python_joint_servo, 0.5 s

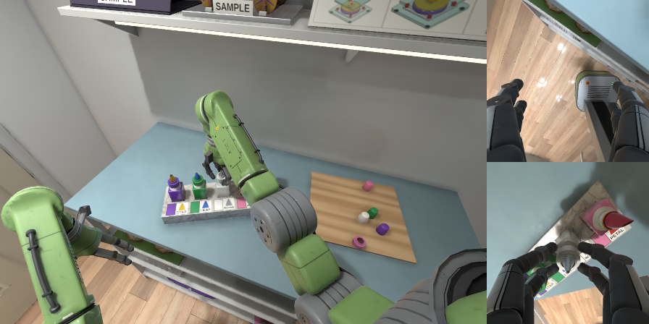R joints -19 25 73 12 124 144 -82, 585 -23 137, 0 0 -100, -72 -70 0, 29, tips 19 -23 147, 18 23 146, -18 23 147, -18 -22 146. L joints 23 -39 96 61 74 -164 141, 395 334 74, 0 0 -100, 0 -100 0, 126, tips 18 74 147, 18 -74 147, -18 -74 147, -18 74 147. Torso joints 690. Base. Head -10 45. Camera 114 -13 669, 70 -12 -71, -17 -99 0
right.servo_j([-0.332, 0.443, 1.277, 0.216, 2.157, 2.505, -1.426])
right.gripper.move(0.029)
right.move_thumb(0.019, -0.023, 0.147)
right.move_index(0.018, 0.023, 0.146)
right.move_middle(-0.018, 0.023, 0.147)
right.move_ring(-0.018, -0.022, 0.146)
left.servo_j([0.410, -0.679, 1.678, 1.063, 1.297, -2.862, 2.457])
left.gripper.move(0.126)
left.move_thumb(0.018, 0.074, 0.147)
left.move_index(0.018, -0.074, 0.147)
left.move_middle(-0.018, -0.074, 0.147)
left.move_ring(-0.018, 0.074, 0.147)
torso.move(0.690)
base.move(0.000, 0.000, 0.000)
head.move(-0.173, 0.784)

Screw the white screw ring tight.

right.servo_j([-0.333, 0.447, 1.281, 0.202, 2.158, 2.502, -1.860])
right.move_middle(-0.018, 0.022, 0.147)
right.move_ring(-0.018, -0.023, 0.147)
left.servo_j([0.410, -0.680, 1.681, 1.061, 1.297, -2.863, 2.458])
